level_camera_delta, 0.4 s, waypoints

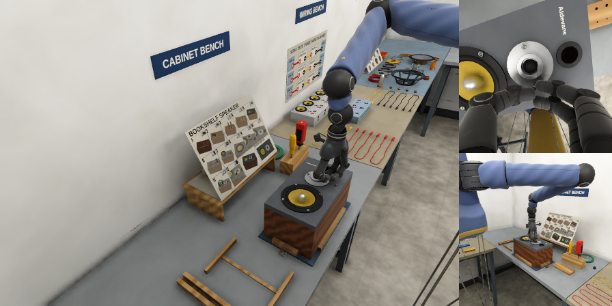R 323 690 826, -1 100 0, 85 1 53, 0, tips 0 -11 158, 15 9 159, -15 7 158. Base. Camera 890, -3 56 83, 100 6 0

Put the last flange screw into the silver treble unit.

R500507500t500501499i500498498m500500500 B500500500
